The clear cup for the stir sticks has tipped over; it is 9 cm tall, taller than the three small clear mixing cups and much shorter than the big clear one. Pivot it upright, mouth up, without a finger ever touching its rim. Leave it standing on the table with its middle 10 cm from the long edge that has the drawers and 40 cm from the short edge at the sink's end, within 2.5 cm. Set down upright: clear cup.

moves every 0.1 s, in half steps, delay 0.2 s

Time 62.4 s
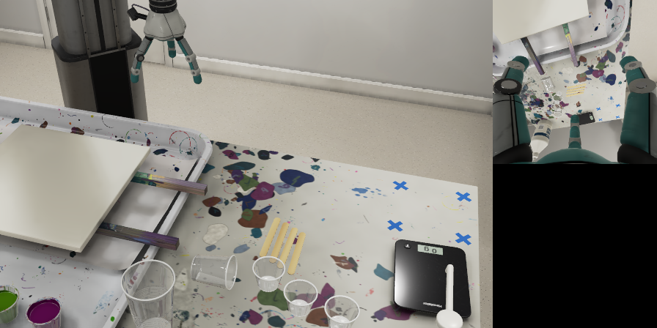C538 R455674564500600500588500548142t500418647i571541647m429541647e445613588

hold
R506500487498504504500t500504500i497498500m503498500
R512500468499510508500t500507500i494497500m506497500
R522500444496520514500t500510500i492495500m508495500
R530498426494526519500t500510500i491495500m509495500
R535496415494530524500t500509500i491495500m509495500
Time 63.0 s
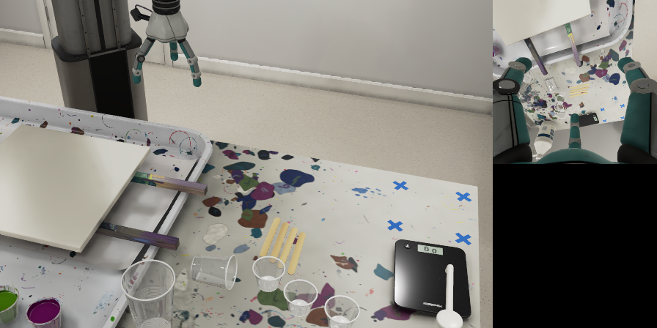C538 R457674558495600499591505542134t500425647i565537647m435537647e450613582

R535492411494530524500t500507500i491495500m509495500
R536490409494530524500t500505500i497498500m503498500
R535488411492530523500t500505500i497498500m503498500
R535488411492532523500t500499500i495497500m505497500
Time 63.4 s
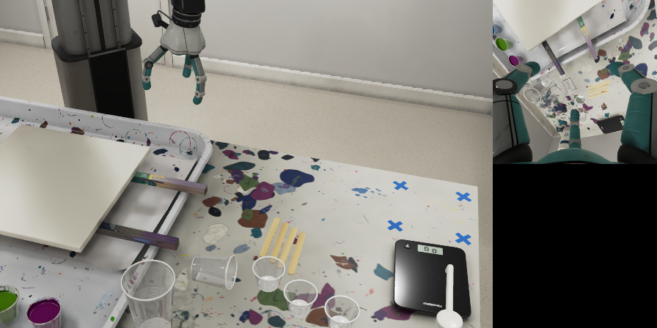C538 R463672541478598497595522522112t500436647i555532647m445532647e466612565

R535486411492532523500t500509501i480488499m520488499
R535484411494530524500t500498500i499500500m501500500
R535482411494530524500t500500499i503502500m497502500
R535482411495530522500t500498499i509506500m491506500
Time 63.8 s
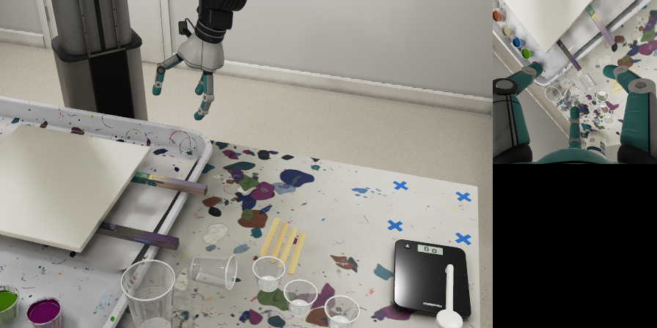C538 R471669520460592500592540496095t500439648i546527647m454526647e482612545

R533480410495530522500
R530480417495528522500
R528480427494526519500
R522484446495518515500
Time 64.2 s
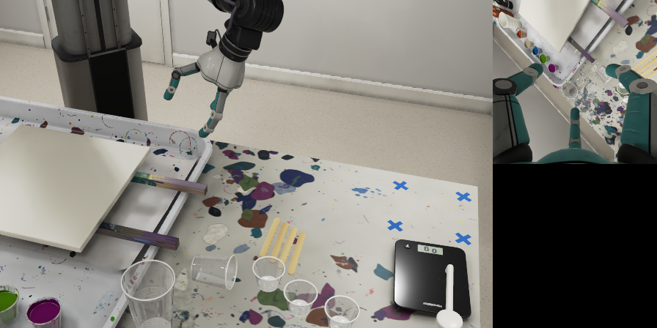C538 R477665503448585507582552476106t500439647i552531647m448531647e496612523

R513490466498510510500
R504496486498504504500
hold
R500500500
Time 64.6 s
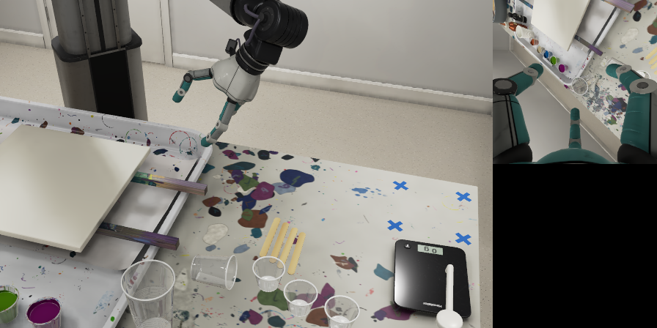C538 R479663496443582509577556470106t500439647i552531647m448531647e502612513

hold
hold
R500502500
R499508502e500508500
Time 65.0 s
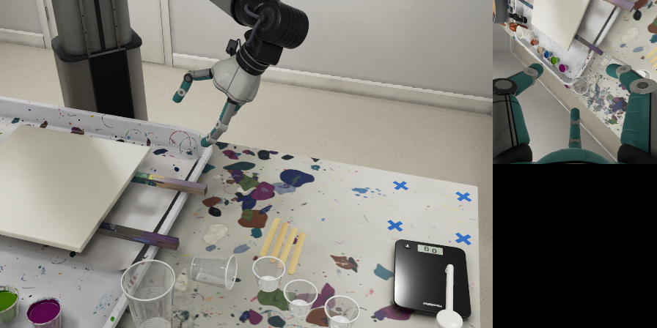C538 R479663496443582509577556470106t500439647i552531647m448531647e502612514

R500516500e500518500
R500526500e501526498
R500534500e501534498
R500542500e500540500
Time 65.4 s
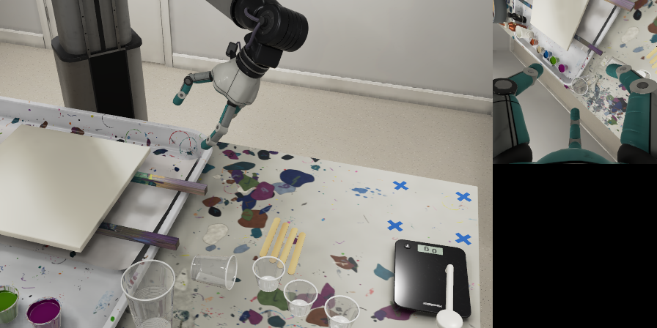C538 R479667496443582509577556470106t500439647i552531647m448531647e502615514

R500548500e498544499
R500554500e496548500
R500558500e493548501
R500556500e496546500
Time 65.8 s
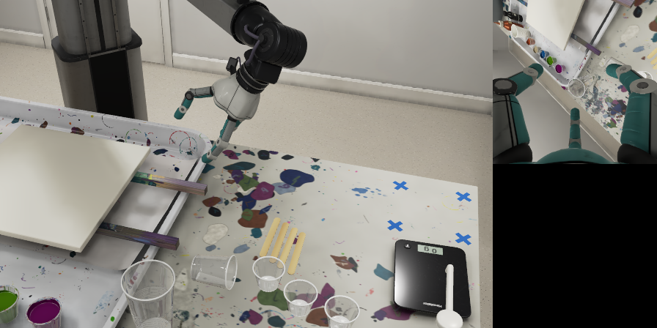C538 R479677496444583509577556470106t500439647i552531647m448531647e502625514

R500556500e497546501
R500556500e498546499
R500556500e498546499
R498554499e498546499
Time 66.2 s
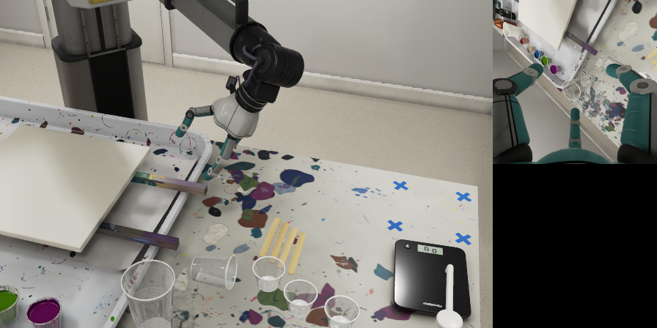C538 R479686496445583508578555470106t500439647i552531647m448531647e502635514

R500554500e498546499
R500554500e500546500
R500556500e500546500
R500556500e498546499
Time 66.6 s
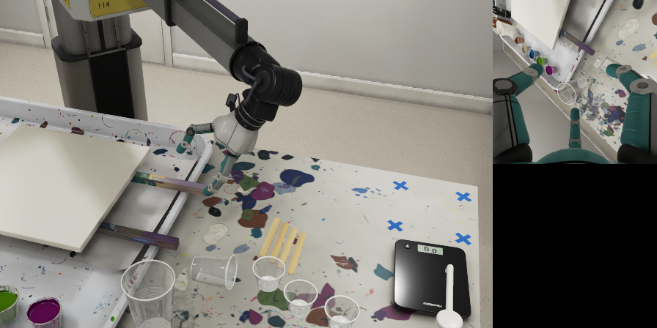C538 R479697496445583508578555470106t500439647i552531647m448531647e502645514

R500556500e498546499
R500556500e498546499
R500556500e498546499
R500556500e498546499
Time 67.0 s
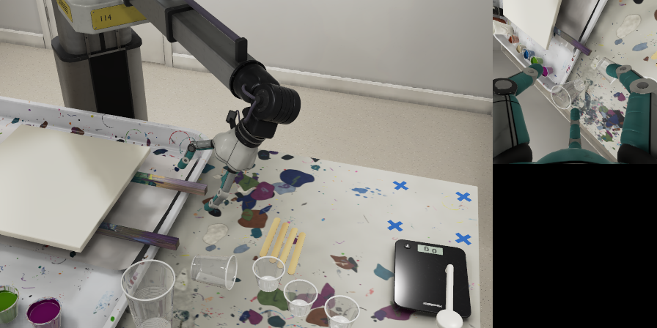C538 R479707496445583508578555470106t500439647i552531647m448531647e502655514

R500554500e500546500
R500554500e500546500
R500554500e501546498
R500554500e500546500
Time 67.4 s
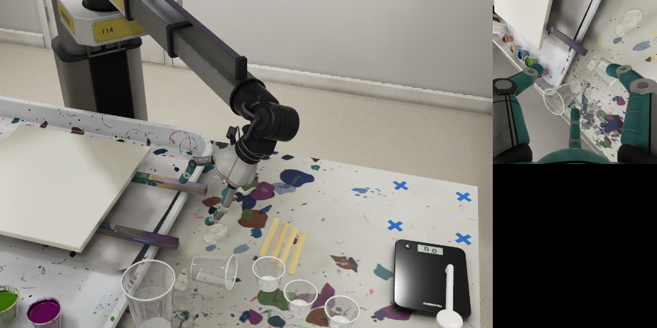C538 R479717496445583508578555470106t500439647i552531647m448531647e502665514

R500554500e498546499
R500554500e500546500
R500556500e498546499
R500554500e498546499
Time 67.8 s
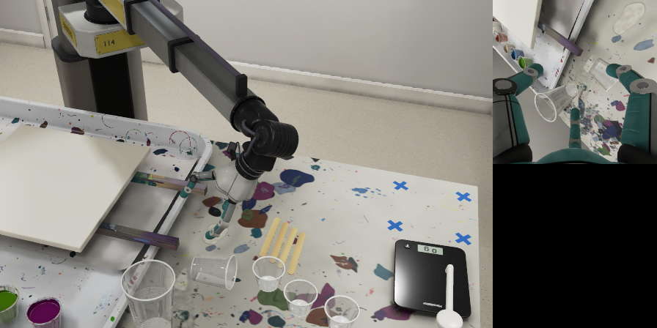C538 R479726496445583508578555470106t500439647i552531647m448531647e502675514

R500554500e500546500
R500552500e500546500
R500550500e503546499
R500542500e505546498
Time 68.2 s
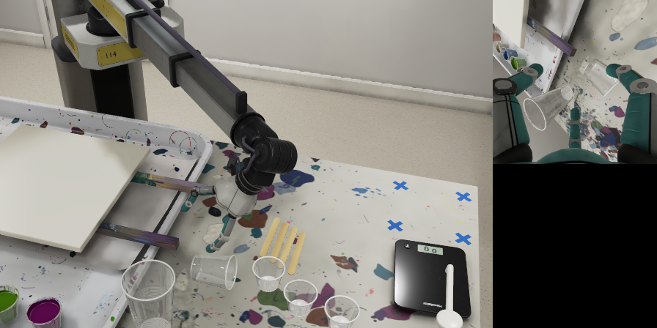C538 R479736496445583508578555470106t500439647i552531647m448531647e502685514

R500532500e505536498
R500520500e503522499
R500510500e500512500
hold
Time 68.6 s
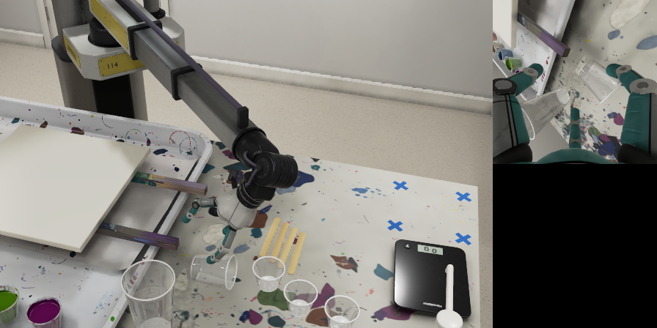C538 R479742496443582509577556470106t500439647i552531647m448531647e502692514

hold
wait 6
R499502502
R499514502e500514500
R500530500e501532498
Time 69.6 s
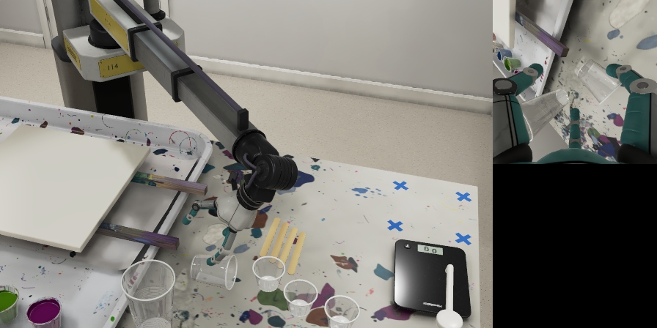C538 R479743496443582509577556470106t500439647i552531647m448531647e502693514

R501548498e498542499
R500558500e494548499
R500558500e494548499
R500558500e496548500
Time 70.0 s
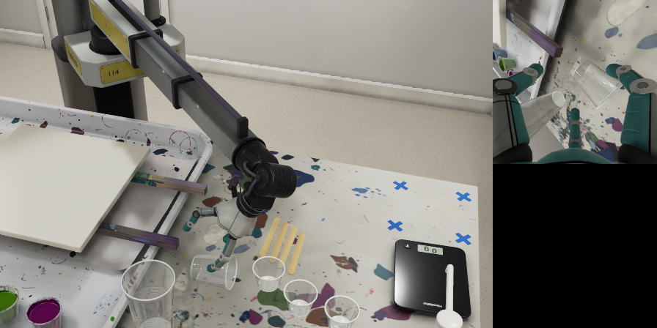C538 R479751496444583509578555470106t500439647i552531647m448531647e502700514

R500552500e501546498
R500538500e505544498
R500520500e505524498
hold
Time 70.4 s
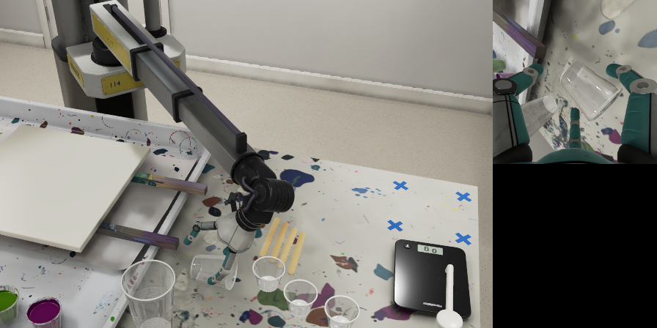C538 R479761496444582509577556470106t500439647i552531647m448531647e502710514

hold
R500498500
hold
Rt500505500i499499500m501499500
R501500498t500508500i496497500m504497500
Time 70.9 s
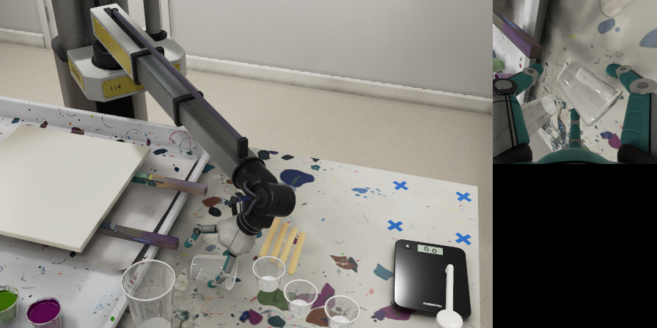C538 R479761496443582509577556470105t500440647i552531647m448531647e502711514

R500500496t500511500i493496500m507496500
Rt500509500i491495500m509495500
R499498497t500506500i491494500m509494500
Rt500504500i490494500m510494500
Rt500504500i490494500m510494500
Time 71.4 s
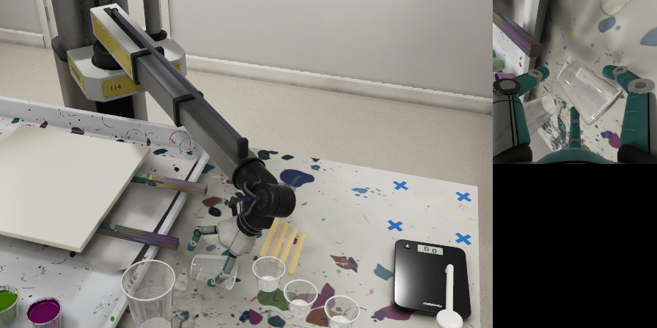C538 R479761496443582509577556470084t500451647i544525647m456525647e502711513

Rt500504500i500500499m500500499
Rt500505500
Rt500505500
Rt500505500i500501500m500501500
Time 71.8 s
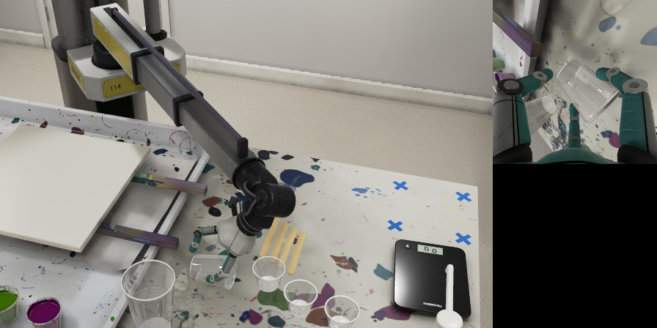C538 R479761496443582509577556470076t500455647i541522647m459522647e502711513

Rt500503499i494497500m506497500
Rt500503499i492496499m508496499
Rt500503499i492496499m508496499
hold
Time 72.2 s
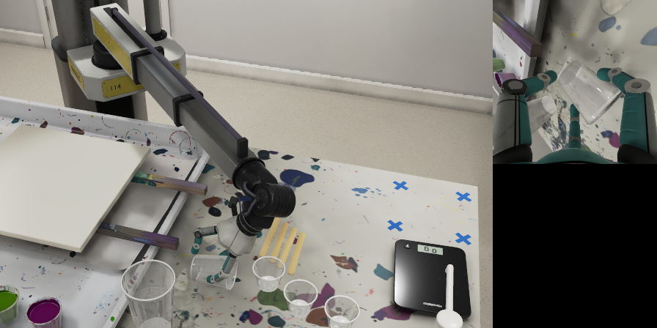C538 R479761496443582509577556470070t500461646i540522646m460522646e502711513

hold
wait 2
R500490500e503492499
R500474500e503476499
R500456500e503460499
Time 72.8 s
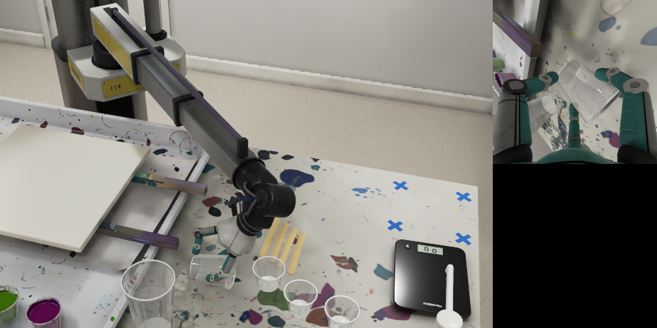C538 R479761496443582509577556470068t500463646i539521646m461521646e502710513

R500444500e507452499
R500436500e510452498
R500440500e507452499
R500442500e504454500
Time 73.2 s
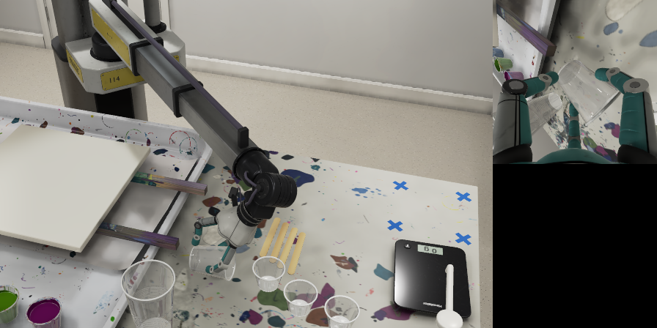C538 R479749496442581509576558470068t500463646i539521646m461521646e503701513

R500446500500500496500e503454499
R500450500e498454499
R500464500e495460502
R500482500
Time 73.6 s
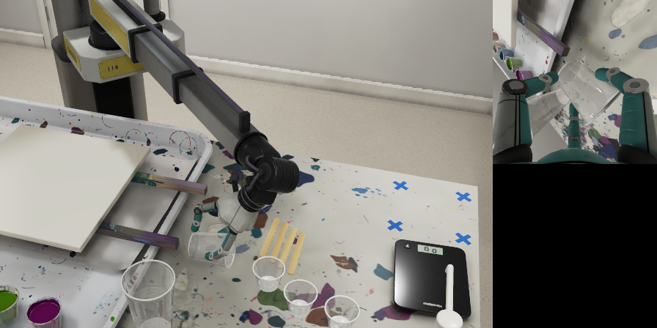C538 R479740496442581509576557470068t500463646i539521646m461521646e503691513

hold
hold
hold
hold
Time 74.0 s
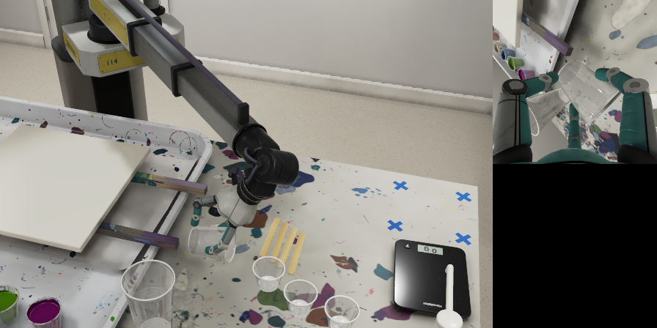C538 R479739496443582509577557470068t500463646i539521646m461521646e503688513

R510504513498500495500
R520512529496502489500
R533518549493502482500
R545526561491502476500
R554526576491502472500
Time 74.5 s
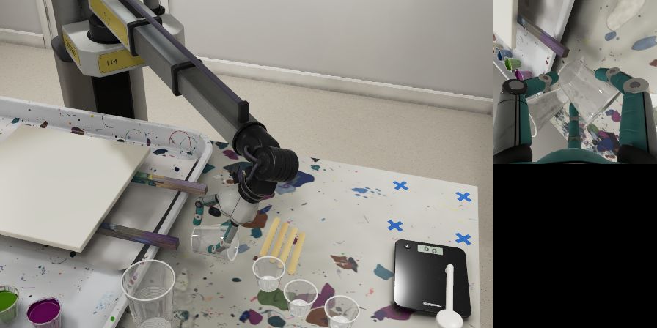C538 R482740499447585508579552468068t500463646i539521646m461521646e503688519

R561528586490504469500
R563524589489504467500
R563520589487504466500
R564516587487504466500
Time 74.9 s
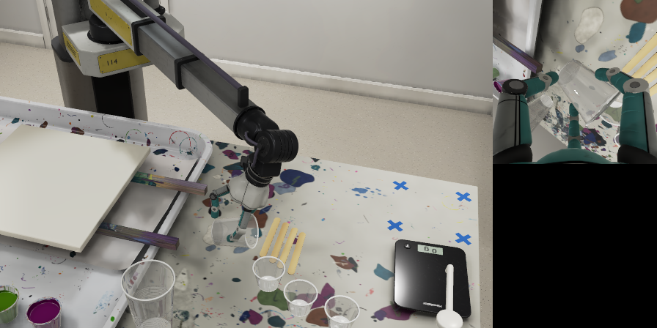C538 R496747517468595501588530463068t500463646i539521646m461521646e503688538

R564512587489504465500
R564508587489504465500
R564504587489504467500
R563498589489504467500
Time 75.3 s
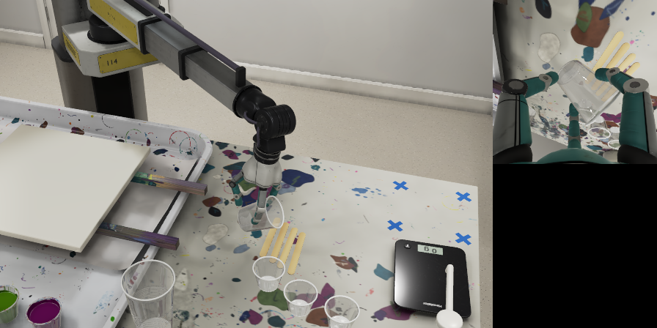C538 R508749532488599494591508459068t500463646i539520646m461521646e501688560

R566494588489504467500
R566490588489504465500
R566484588489504465500
R566480588489504467500
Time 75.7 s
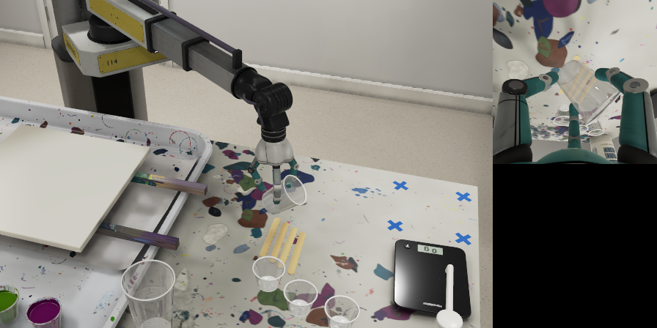C538 R522749550511598485589484457068t500463646i539520646m461521646e500688582

R567476586489504467500
R569472587489504467500
R567468586489504467500
R566464584489504467500
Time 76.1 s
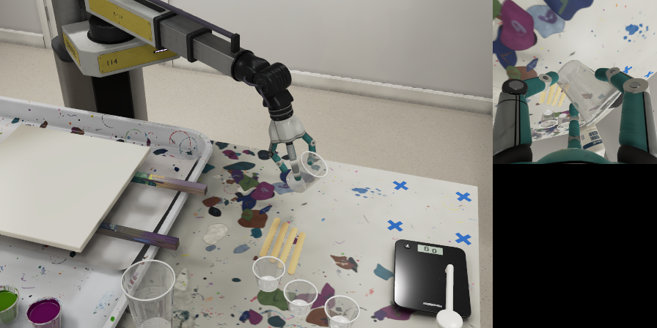C538 R537745568533591476581460457068t500463646i539520646m461521646e499688603

R563464576490504469500
R551468562492502474500
R540474548493502482500
R524482530495500487500
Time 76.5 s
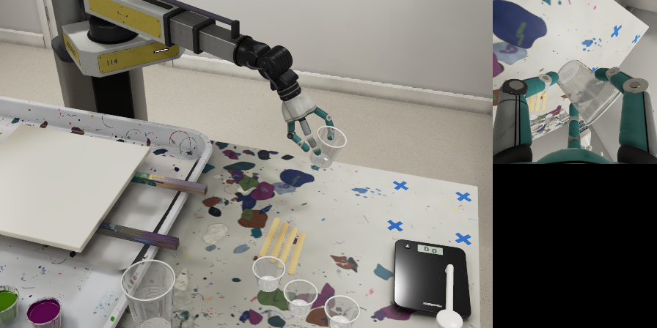C538 R552737585552579468567438459068t500463646i539520646m461521646e500688621

R514490517
R504496506499500497500
R502498501
hold
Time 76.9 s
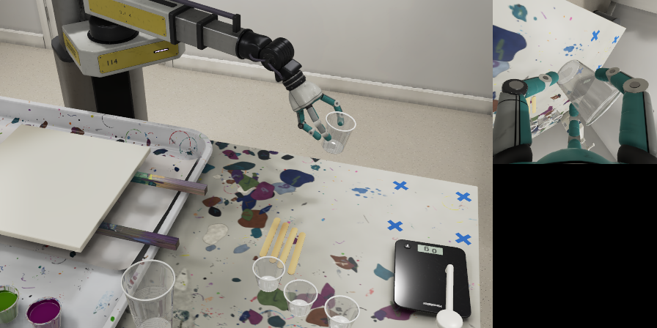C538 R556734589557575466563433461068t500463646i539520646m461521646e500688626

hold
hold
hold
R500508500e498508499
R500520500e500520500
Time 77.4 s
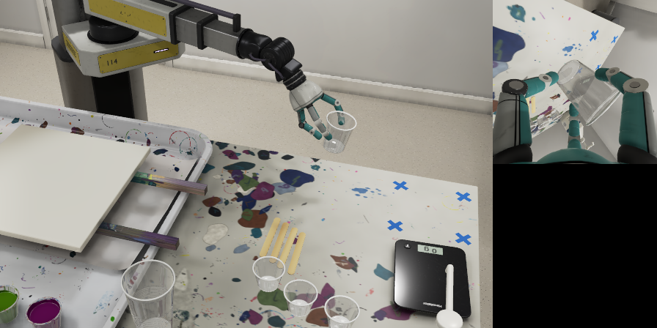C538 R556734589557574465563433461068t500463646i539520646m461521646e500688626

R500536500e500534500
R500550500e501544498
R500560500e504548495
R500558500e503548497
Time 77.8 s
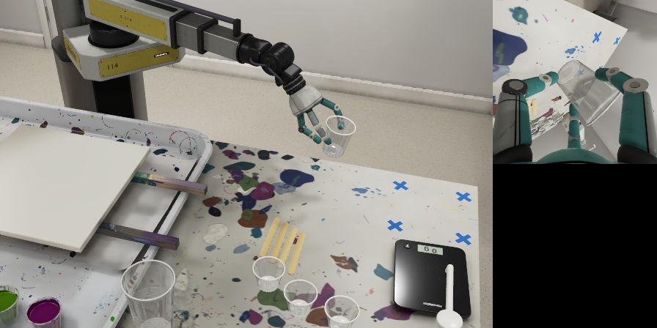C538 R556742589556575466564434460068t500463646i539520646m461521646e501694626

R500556500e501548498
R499554502e501546498
R500554500e501546498
R500556500e501546498
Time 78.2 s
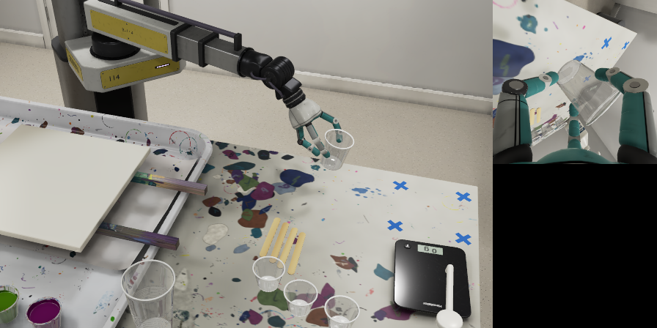C538 R556752590556576466564435460068t500463646i539520646m461521646e501705626

R500554500e501546498
R500554500e498546499
R500546500e496546500
R500534500e493540501
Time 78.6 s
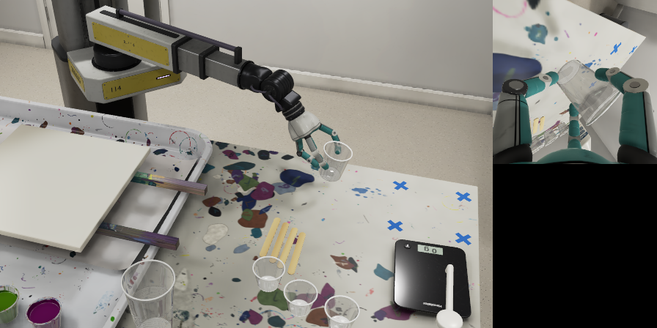C538 R556762590556576466564435460068t500463646i539520646m461521646e501715626

R498518499e495522502
hold
R500498500
hold
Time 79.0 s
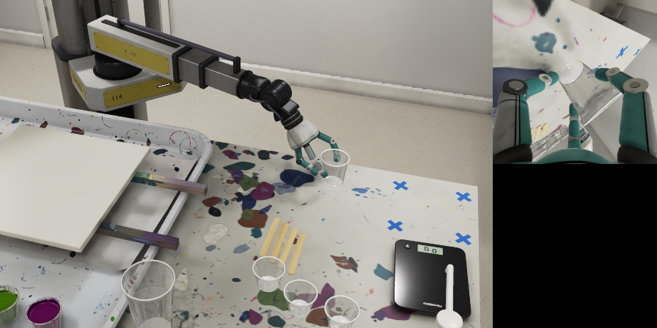C538 R556766589557574465563433461067t500463646i539520646m461521646e500720626

hold
hold
R497500501t500497501i496500500m504500500
R497498503t500490501i502503500m498503500
R497498503501500498500t500485501i506506501m494505501
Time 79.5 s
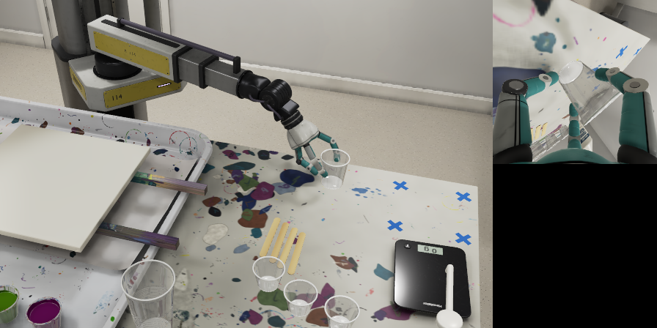C538 R556766590557574465563433461069t500462646i539521646m461521646e500720626

R497498501t500487500i507506500m493506500
R496498500
R497498501498500499500m498502500
R497498501i501500500
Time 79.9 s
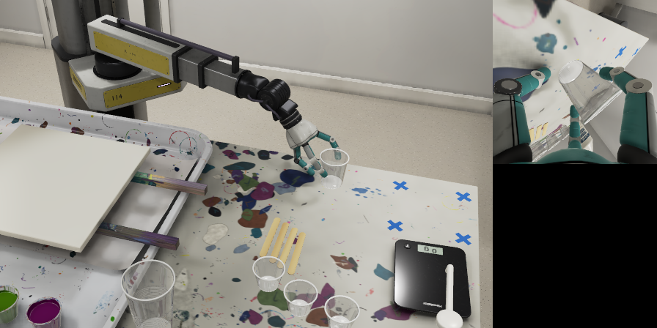C538 R555765590558574465562433460088t500449646i545526647m455526647e499720626

R491496505497500497500t500494500i503502500m497501500
R485490509496500494500t500489500i505503500m494503500
R476486516497500492500t500488500i505503500
R470488518496500494500t500490500
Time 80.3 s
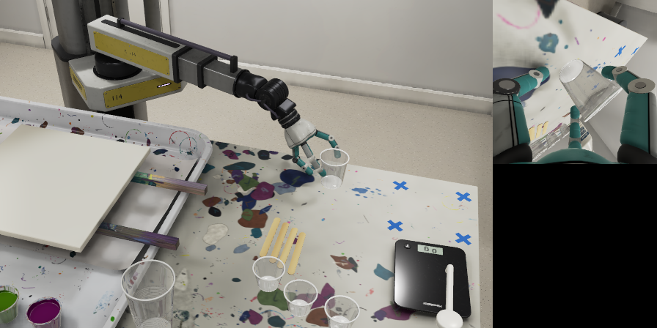C538 R553764591559572464561431462095t500445646i548528647m452528647e497720628

R462492522497500497500t500492500
R456494526497500497500
R453496527t500496499
R453494527499500497500
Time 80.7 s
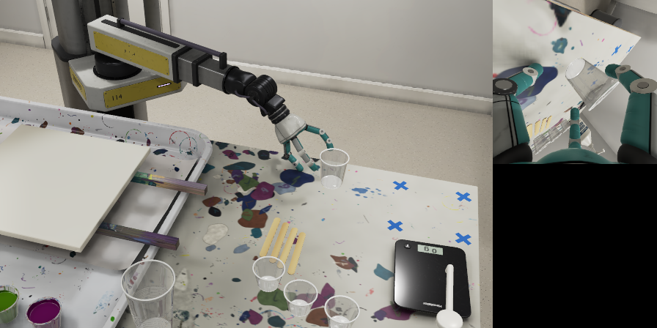C538 R545762596562569462558427463106t500437647i551530647m448530647e488720634

R456482526495500491500t500499499
R458468525490500483500t500502500
R464456521486500476500t500505501
R470452518485500474500
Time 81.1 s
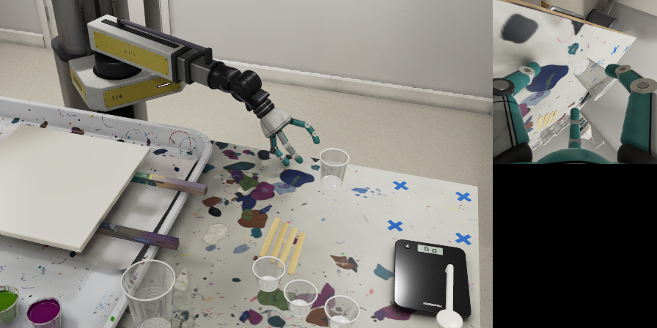C538 R536758601567562459552421467106t500436646i551530647m448530647e477719641

R479456513486500476500
R488462508487500481500
R495474502490500487500
R497486501
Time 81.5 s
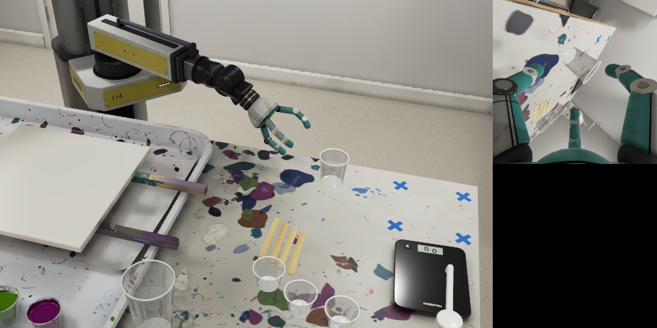C538 R533749603575547454540412475104t500440647i551530647m448530647e467719647

R498496499499500497500
hold
R500500500
hold
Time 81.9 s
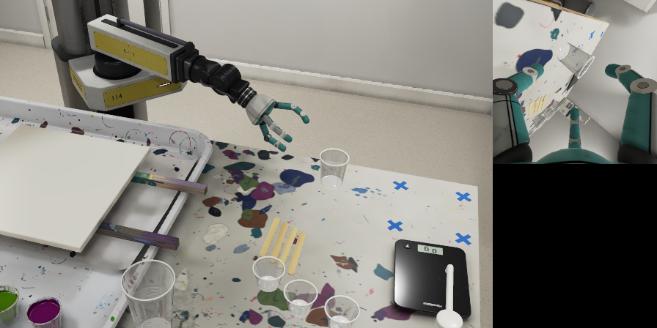C538 R533748603576546454539411476104t500440647i551530647m448530647e466719647

hold
hold
hold
hold
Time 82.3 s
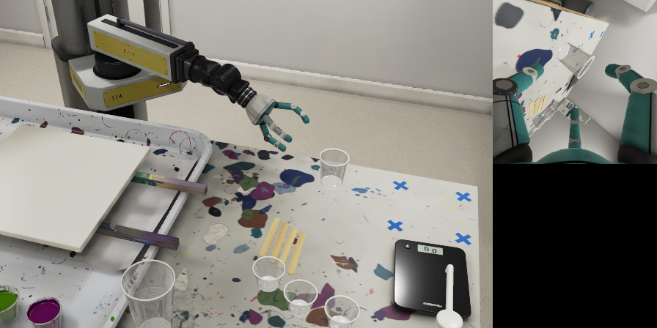C538 R533748603576546454539411476104t500440647i551530647m448530647e466719647

hold
hold
hold
hold
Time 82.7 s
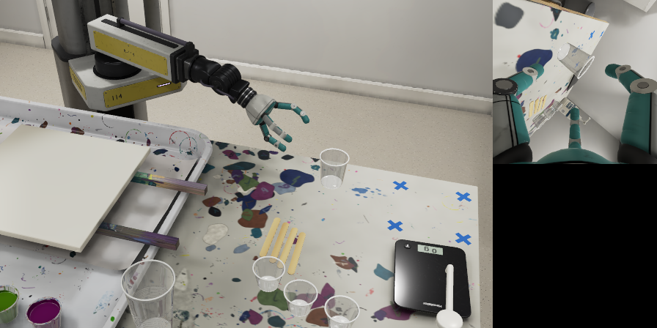C538 R533748603576546454539411476104t500440647i551530647m448530647e466719647

done
